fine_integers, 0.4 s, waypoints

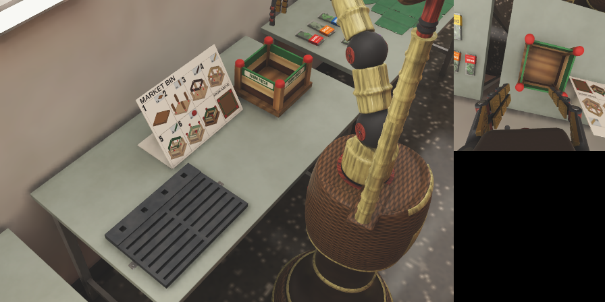R 605 -485 1139, 0 0 -100, -11 99 0, 90. Base. Camera -118 1140 2306, 34 -57 -75, -86 -50 0
60471,-48506,113880,-1761,31355,34,8991,0,0,0

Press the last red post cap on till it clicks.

done
